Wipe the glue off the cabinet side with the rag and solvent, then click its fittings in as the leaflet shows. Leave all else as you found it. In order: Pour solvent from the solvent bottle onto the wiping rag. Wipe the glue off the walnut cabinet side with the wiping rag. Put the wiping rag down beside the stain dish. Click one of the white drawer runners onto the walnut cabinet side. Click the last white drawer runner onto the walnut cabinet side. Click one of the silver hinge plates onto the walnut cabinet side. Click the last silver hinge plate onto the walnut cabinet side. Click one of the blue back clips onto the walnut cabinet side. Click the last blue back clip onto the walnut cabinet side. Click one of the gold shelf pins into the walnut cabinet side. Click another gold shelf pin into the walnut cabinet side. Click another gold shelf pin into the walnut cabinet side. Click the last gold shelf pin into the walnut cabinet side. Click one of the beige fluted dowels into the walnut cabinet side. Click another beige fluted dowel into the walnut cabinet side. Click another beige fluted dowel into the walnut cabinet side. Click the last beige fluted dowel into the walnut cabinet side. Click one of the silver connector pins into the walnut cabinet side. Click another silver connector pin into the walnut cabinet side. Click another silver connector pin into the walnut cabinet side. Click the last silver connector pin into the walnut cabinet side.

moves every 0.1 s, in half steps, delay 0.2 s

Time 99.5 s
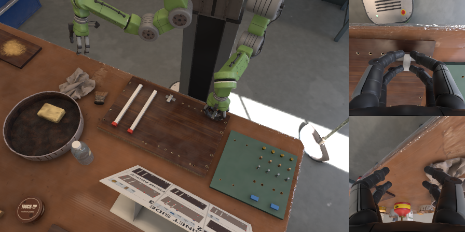C560 R389743481470594484550501413072t518456646i518544646m482544646r482456646e478715485 L554754394502600502591500457009t519513646i518487646m482487645r482512646e590709457

hold
hold
L504500498
hold
L502500500
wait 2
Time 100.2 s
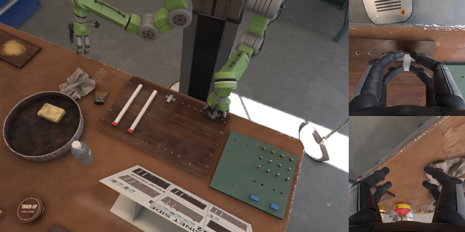C560 R389743481470594484550501413072t518456646i518544646m482544646r482456646e478715485 L554754394501600502590500457009t519513646i518487646m482487645r482512646e590709457

L502504500
L502508500502500498500
L502510500
L502508500
L502508500
L502508500
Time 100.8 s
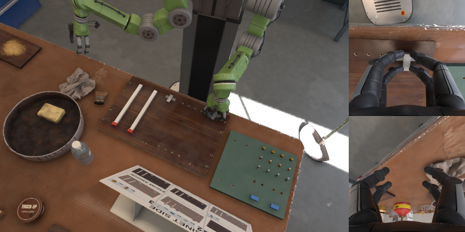C560 R389743481470594484550501413072t518456646i518544646m482544646r482456646e478715485 L554756393502600503590499457009t519513646i518487646m482487645r482512646e590710457

hold
hold
hold
L502506502t500474485i500537477m500535479r500464477
L502510502t500473485i500538476m500536478r500463476
L502514502
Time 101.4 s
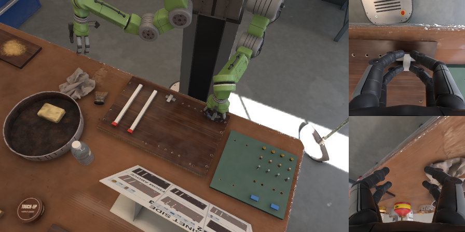C560 R389743481470594484550501413072t518456646i518544646m482544646r482456646e478715485 L554757393502600503590499457009t519513646i518487646m482487645r482512646e590711457

L502514502
L504518504
L504522504502500500500
L504522504i500539475
hold
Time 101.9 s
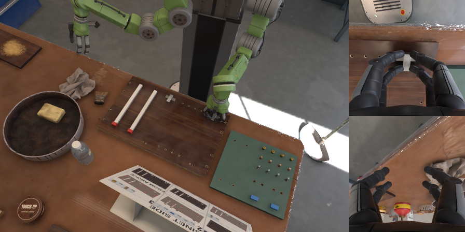C560 R389743481470594484550501413072t518456646i518544646m482544646r482456646e478715485 L554758393502600503590499457009t519512646i518487646m482487645r482512645e590712457

L504514504
L504508502
L502504502
L502502502
hold
L502502502
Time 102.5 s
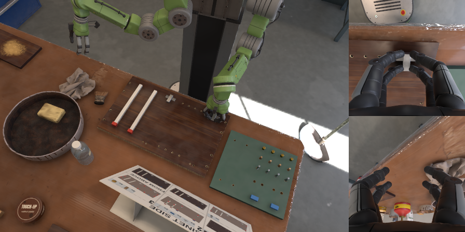C560 R389743481470594484550501413072t518456646i518544646m482544646r482456646e478715485 L554759393502600504590500457009t519512646i518487646m482487645r482512645e590711457

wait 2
L502500502t500486494i500522490m500520491r500479491
Lt499500500i500501500m500501500r500499500
Lt500501500i500499500m500499500r500501500
L502500502t500501500i500499500m500499500
Lt500501499i500499499m500499499r500501499
L502500500t500502499i500498499m500498499r500502499
Lt500509500i500490500m500491500r500510500
L502494500t500512501i500488500m500488501r500513501
L502478500t500509501m500491502r500510501
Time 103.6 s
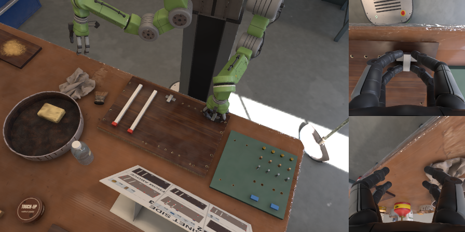C560 R389743481470594484550501413072t518456646i518544646m482544646r482456646e478715485 L554758394502600504590500457015t518516646i518484646m482484645r482515646e590711457

L502460496i500495500
L508450477
L517448451498500502500
L528464422496500502500
L536486403494500501500
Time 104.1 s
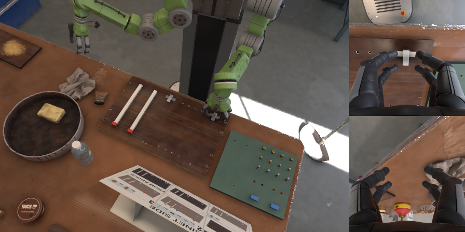C560 R389743481470594484550501413072t518456646i518544646m482544646r482456646e478715485 L554752392502600504590500457038t518527647i518473646m482473647r482527646e589707455

L539498395494500501500
L539498393494498503500
L539498391492498503500
L539498391492500501500
L537498393492500501500
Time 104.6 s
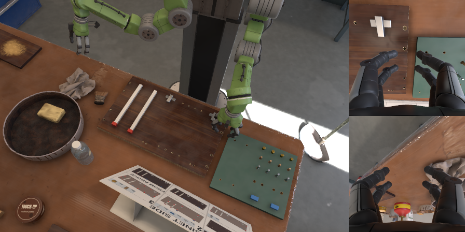C560 R389743481470594484550501413072t518456646i518544646m482544646r482456646e478715485 L561747371500600501590500457038t518527647i518473646m482473647r482527646e584706438

L537498393492500503500
L537498393490500503500
L539496393490498501500
L539496393490498501500
L539498393492500503500
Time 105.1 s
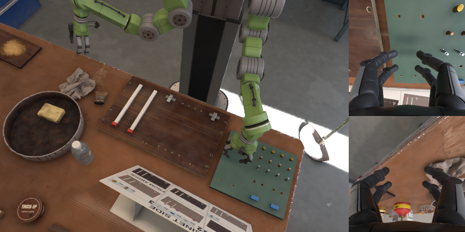C560 R389743481470594484550501413072t518456646i518544646m482544646r482456646e478715485 L571747340497600496591501458038t518527647i518473646m482473647r482527646e583705416

L537498393492500503500
L537498395490498501500
L534500407490498501500
L528504420490500501500
L520512444492500501500
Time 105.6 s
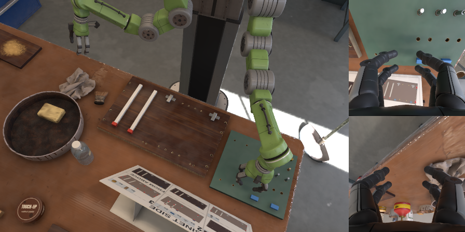C560 R389743481470594484550501413072t518456646i518544646m482544646r482456646e478715485 L581747312495600492591501459038t518527647i518473646m482473647r482527646e586696394

L511518467
L505514486
hold
hold
hold
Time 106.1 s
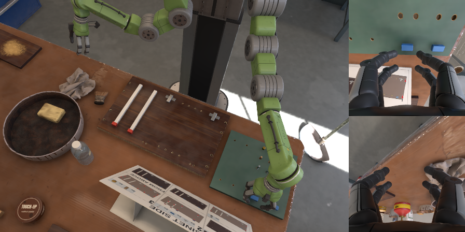C560 R389743481470594484550501413072t518456646i518544646m482544646r482456646e478715485 L585749299494599488591500459038t518527647i518473646m482473647r482527646e589689384

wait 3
L500498502
hold
hold
L500518502
L500534502
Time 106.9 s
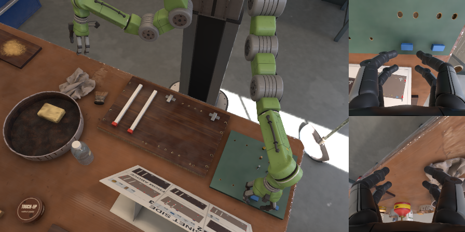C560 R389743481470594484550501413072t518456646i518544646m482544646r482456646e478715485 L585750298494599487591500459038t518527647i518473646m482473647r482527646e589690384

L500540502
L500530502
L502518504
hold
hold
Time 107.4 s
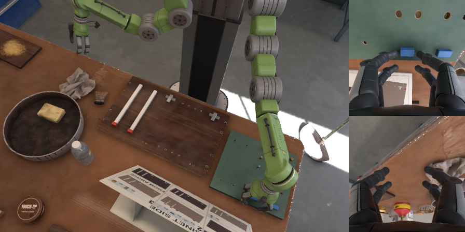C560 R389743481470594484550501413072t518456646i518544646m482544646r482456646e478715485 L585757298494599487591500459038t518527647i518473646m482473647r482527646e588692384

L500498502
Lt500497500i500502500m500504500r500498500
Lt500495500i500504500m500506500r500496500
Lt500495500r500496500
Lt500495500i500504500m500506499r500496500
Lt500495500i500504500m500506499r500496500
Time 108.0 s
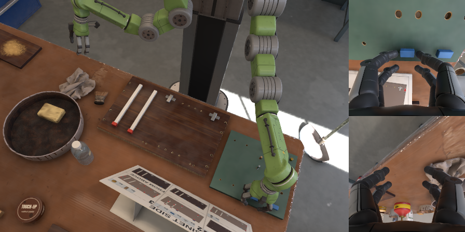C560 R389743481470594484550501413072t518456646i518544646m482544646r482456646e478715485 L585758298494599487591500459034t518524647i518474646m482476647r482525646e588692384

Lt500499500i500504500m500506500r500496500
Li500499500r500496500
Lt500501499i500499500m500504500r500496500
Lm500505500r500496500
Lm500505500r500496500
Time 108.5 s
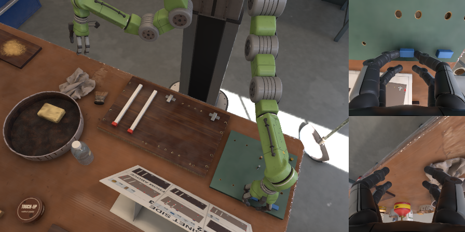C560 R389743481470594484550501413072t518456646i518544646m482544646r482456646e478715485 L585757298494599487591500459028t518521647i518477647m482484647r482519646e588692384

Lm500505500r500496500
Lt500501500m500505500r500496500
Lm500505500r500496500
Lm500505500r500496500
Lm500504500r500496500
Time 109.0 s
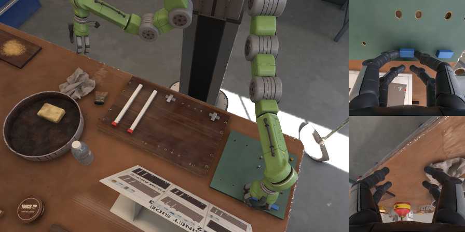C560 R389743481470594484550501413072t518456646i518544646m482544646r482456646e478715485 L585758298494599487591500459030t518522646i518476647m482490647r482514646e588692384

Lr500495500
Lr500495500
Lr500495500
Lt500496499i500507498m500508496r500494497
Lt500487496i500520493m500520489r500482490
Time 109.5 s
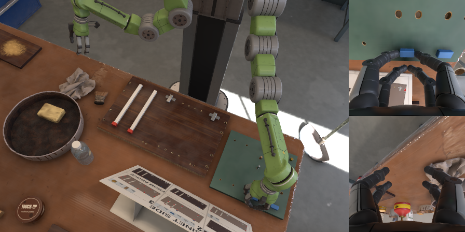C560 R389743481470594484550501413072t518456646i518544646m482544646r482456646e478715485 L585758298494599487591500459030t518523646i518477647m482494647r482509647e588692384

Lt500496500i500504500m500502499r500497499
Lt500494498i500509498m500511495r500488495
Lt500486494i500521492m500522487r500477488
Lt500479491i500532485m500532479r500468480
L500496502i500531485
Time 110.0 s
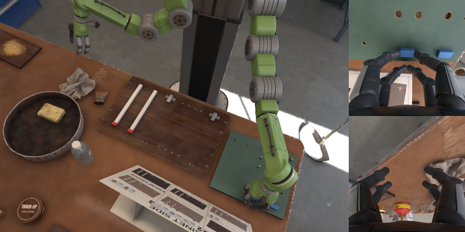C560 R389743481470594484550501413072t518456646i518544646m482544646r482456646e478715485 L585758298494599487591500459026t518521646i518479647m482495647r482507647e588692384

L500478502t500479491i500531485m500532479r500469480
L498458504
L483436510
L462430522
L434446535
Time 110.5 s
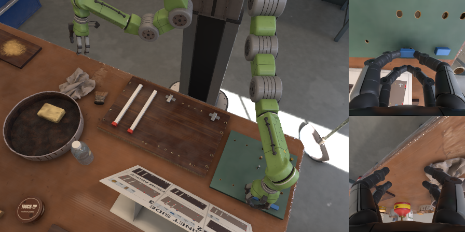C560 R389743481470594484550501413072t518456646i518544646m482544646r482456646e478715485 L585754299495599487591500459024t518520646i518480646m482496646r482506646e588691384

L411472547
L400492554
L396498556
L398500554
L398500554502502500500
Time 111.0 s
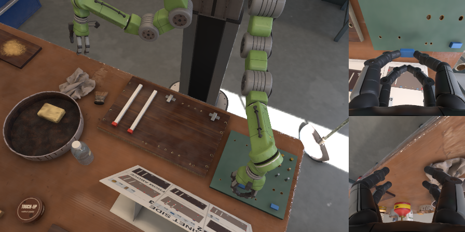C560 R389743481470594484550501413072t518456646i518544646m482544646r482456646e478715485 L570743306495599486591499459024t518520646i518480646m482496646r482506646e580694392

L398500554
L398500554e457510528
L398500554e457508528
L398500554e457504526
L398498554e457498524
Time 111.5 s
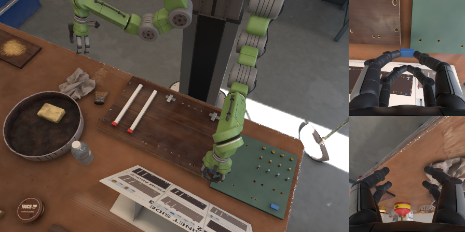C560 R389743481470594484550501413072t518456646i518544646m482544646r482456646e478715485 L541743321495599487591499458024t518520646i518480646m482496646r482506646e569697401

L400498554e458498522
L402498554502502502500e456496518
L400500552
L400498552
L400498552
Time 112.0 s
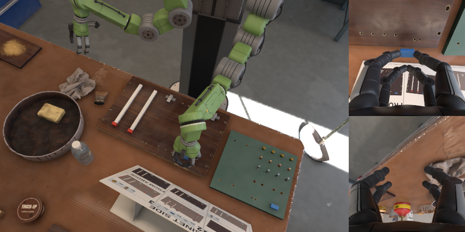C560 R389743481470594484550501413072t518456646i518544646m482544646r482456646e479715485 L517743334495599487591499458024t518520646i518480646m482496646r482506646e558697407

L402498552
L402500554
L406504551
L413516547
L438534534
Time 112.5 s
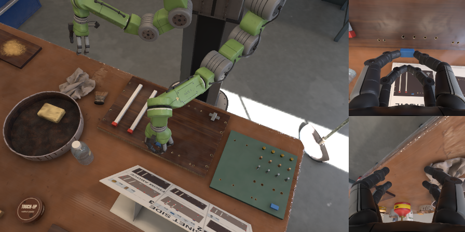C560 R389743481470594484550501413072t518456646i518544646m482544646r482456646e479715485 L488743349495599487591499458024t518520646i518480646m482496646r482506646e545693411

L464546520
L487546509
L500534504
L504518500
hold
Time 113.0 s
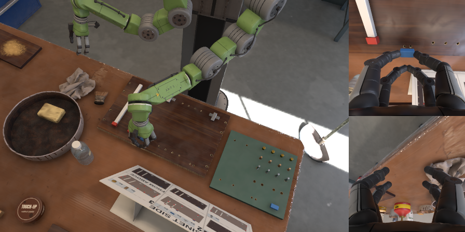C560 R389743481470594484550501413072t518456646i518544646m482544646r482456646e479715485 L474752357495599488591500458024t518520646i518480646m482496646r482506646e537692413

hold
hold
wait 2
L504498502
L506498503
hold
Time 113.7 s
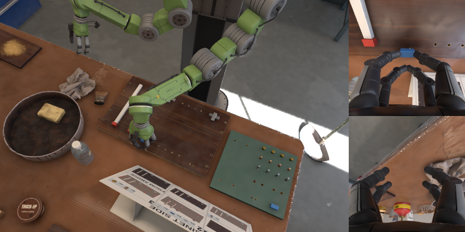C560 R389743481470594484550501413072t518456646i518544646m482544646r482456646e479715485 L474754356494599488591500457024t518520646i518480646m482496646r482506646e538693413

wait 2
L502500500
L502502500
L502504500
L502506500
L502508500
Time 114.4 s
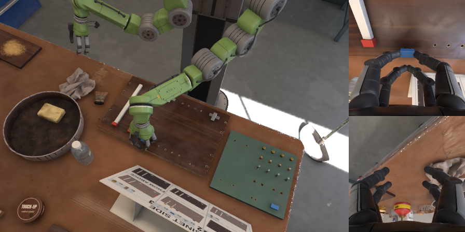C560 R389743481470594484550501413072t518456646i518544646m482544646r482456646e479715485 L474755356494599488590500457024t518520646i518480646m482496646r482506646e538694413

L502508502
hold
hold
hold
Lt500489496i500516494m500517491r500483491
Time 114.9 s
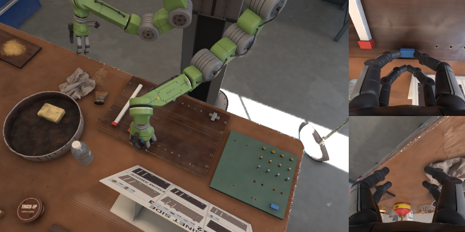C560 R389743481470594484550501413072t518456646i518544646m482544646r482456646e479715485 L474757356494599488591500458024t518520646i518480646m482496646r482506646e538694413

L504496500t500499500i500501500m500501500r500499500
Lt500501500i500499500m500499500r500501500
Lt500502500i500499500m500499500r500501500
L502498502i500499499m500499499r500501499
Lt500502499i500498499m500498499r500502499
Lt500508500i500491500m500488500r500512500
Lt500508500i500492500m500482500r500518500
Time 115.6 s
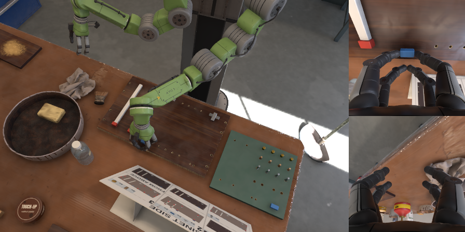C560 R389743481470594484550501413072t518456646i518544646m482544646r482456646e479715485 L474756356494599488591500457029t518523646i518478646m482493647r482508647e538694413

Lt500505501i500496501m500483501
L502496502t500500501i500501501m500489500
Lt500498500i500503500
Lt500497500
L504498500t500497500
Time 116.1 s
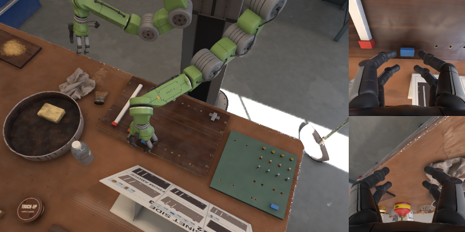C560 R389743481470594484550501413072t518456646i518544646m482544646r482456646e479715485 L474756356494599488591500457043t518530646i518471647m482476647r482525646e538694413

L504496500
L502486500
L502478502
L502480502
L504492502502502498500
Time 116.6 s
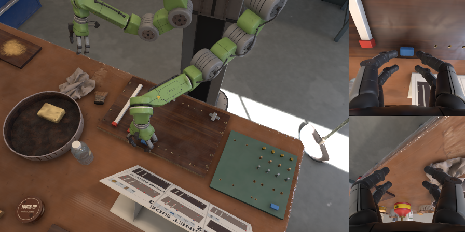C560 R389743481470594484550501413072t518456646i518544646m482544646r482456646e479715485 L474755356494599488590500457037t518526646i518473646m482474647r482526646e538694413

hold
L502498500500500500500
Lt500497500i500502500m500503500r500498500
L502498502t500495500i500504500m500505500r500496500
L502500502
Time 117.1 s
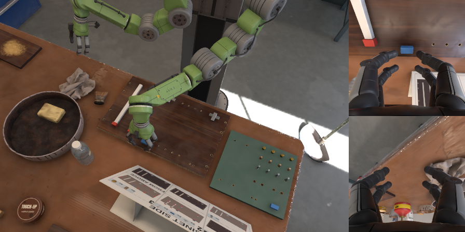C560 R389743481470594484550501413072t518456646i518544646m482544646r482456646e479715485 L474753356495599488590500457037t518526647i518473646m482474647r482526646e538693413

Lt500495500i500504500m500505500r500496500
Lt500495500i500504500m500505500r500496500
Lt500495500i500504500m500505500r500496500
Lt500495500i500504500m500505500r500496500
Lt500495500i500504500m500505500r500496500
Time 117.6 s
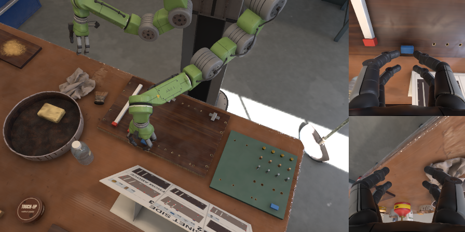C560 R389743481470594484550501413072t518456646i518544646m482544646r482456646e479715485 L474753357495599488590500457025t518519646i518478646m482480647r482521646e538693413

Lt500495500i500504500m500505500r500496500
Lt500495500i500504500m500505500r500496500
Lt500495500i500504500m500505500r500496500
Lt500495500i500504500m500505500r500496500
Lt500495500i500504500m500505500r500496500
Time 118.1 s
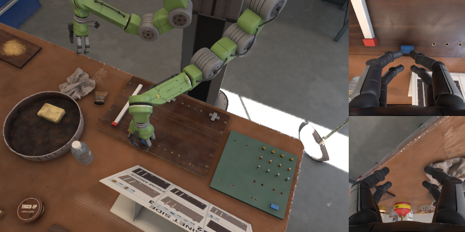C560 R389743481470594484550501413072t518456646i518544646m482544646r482456646e479715485 L474753357495599488590500457011t518511646i518484646m482487647r482516646e538693413

Lt500496500i500504500m500505500r500496500
Li500504500m500505500r500496500
L504506500i500504500m500503500r500496500
L504512502i500504500r500496500
L504516502i500505500r500495500
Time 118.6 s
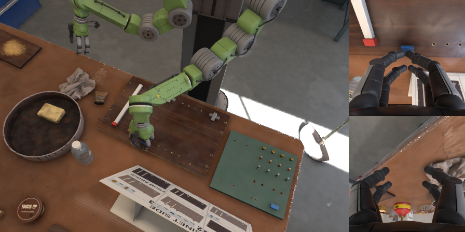C560 R389743481470594484550501413072t518456646i518544646m482544646r482456646e479715485 L474753357495599488590500457000t518505647i518489646m482493647r482511646e538693413

L506518505i500505500r500495500
L508526505t500496498i500505498m500506497r500495497
L508532505t500491496i500511495m500513494r500489494
L508532505t500487494i500516492m500519490r500484491
L506530505
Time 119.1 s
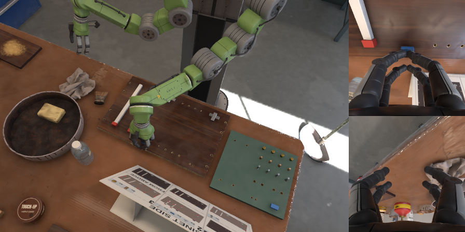C560 R389743481470594484550501413072t518456646i518544646m482544646r482456646e479715485 L474755357494599488590500457000t518505647i518492647m482494647r482507647e538694413

L504520504i500516493
L502508502
L500496502
L500488502
L502486502
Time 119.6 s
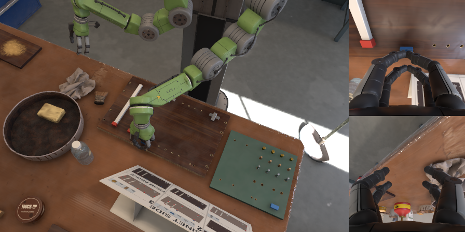C560 R389743481470594484550501413072t518456646i518544646m482544646r482456646e478715485 L475755356495599488590500457000t518504646i518493646m482496646r482507646e537693413

hold
hold
hold
L504478498t500490495
L513458495t500497497i500508495m500508495r500493495
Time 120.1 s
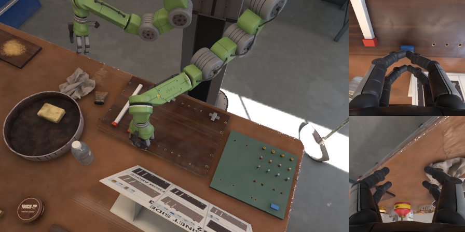C560 R389743481470594484550501413072t518456646i518544646m482544646r482456646e479715485 L474753357495599488590500457000t518503646i518493646m482496646r482507646e538693413

L540462482t500512500i500492499m500490499r500508499
L569482471498500502500t500521500i500481500m500478500r500520500e541520494
L593496459t500522501i500480502m500477501r500520502e553532493
L601498452498500502500m500484501e557530492
L608498447498498500500t500505500e555524492
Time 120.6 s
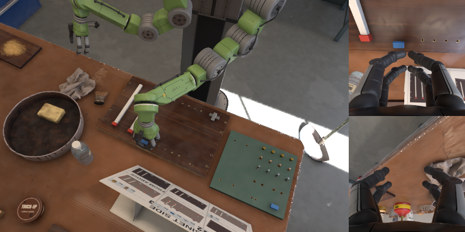C560 R389743481470594484550501413072t518456646i518544646m482544646r482456646e479715485 L481747353494599487590500457011t518514646i518487645m482489645r482513645e542693413

L608498449496498500500i500498500r500501500e553520491
L608498449e551518491
L608498451496500500500
L608498449496500502500
L608500449
